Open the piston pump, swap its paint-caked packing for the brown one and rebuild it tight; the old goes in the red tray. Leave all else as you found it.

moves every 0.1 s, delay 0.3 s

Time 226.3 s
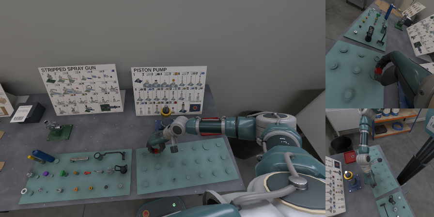C554 R493676315497598479401500510017t516531624i524561625m506564625r490543556l478542551e589593302 E485555

R498449499t501516495i499491497m500493497
R499449500t501518494i499490496m500492497
R500449502t501519493
R502451508t502519494
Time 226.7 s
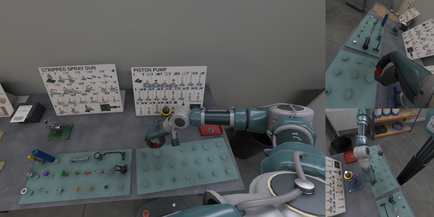C554 R493656315498598480401500510017t516531624i523562625m505564625r490543556l478542550e594584304 E485555

R504454515
R508463526t502518494
R511473536
R514484543
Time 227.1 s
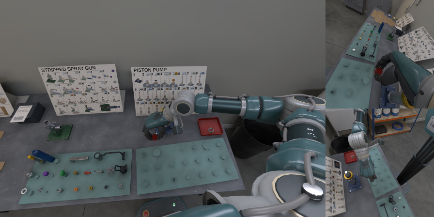C554 R494632319498598480401500510017t515531624i524561625m505564625r490543556l478542550e597576305 E485555

R515493546e495494507
R515498545
R514500543
R511502535
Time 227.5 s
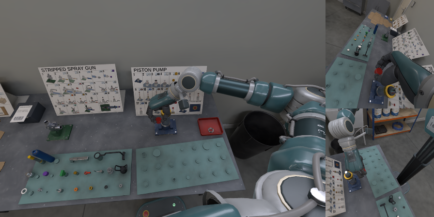C554 R499624334498598479400500510017t515531624i524561625m505564625r490543556l478542550e597572307 E485555

R509503526
R505506514
R502508505
R500507500
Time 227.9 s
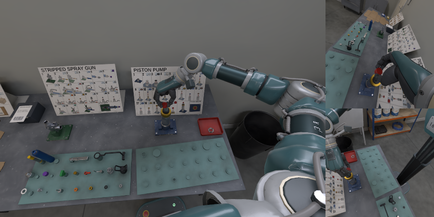C554 R504625351498598479400500510017t515531624i524561625m505564625r490543556l478542550e593572310 E485555

R499503499
R499501499
R499501499
hold
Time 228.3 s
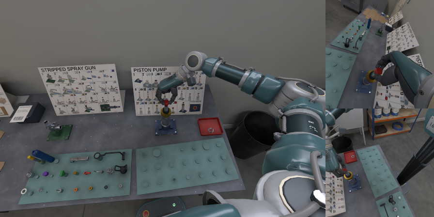C554 R506627354498598479400500510017t515531624i524561625m505564625r490543556l478542550e592574311 E485555

hold
hold
R499499497504500500500
R499499496506500501500
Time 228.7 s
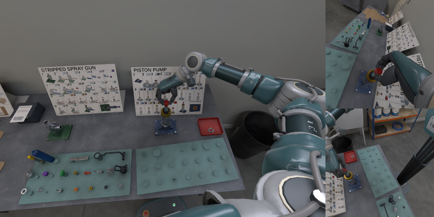C554 R505628354498598479400500510017t515531624i524561625m505564625r490543556l478542550e592574311 E485555

R500500495506500502500
R500500497506500502500
hold
R499500498502500500500
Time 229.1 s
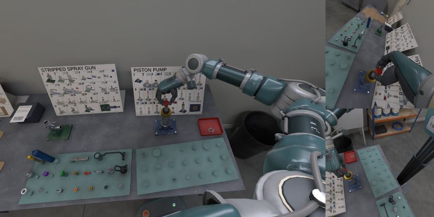C554 R505628354496599486401498510017t515531624i524561625m505564625r490543556l478542550e594574309 E485555

hold
R499499498
R499499498
hold
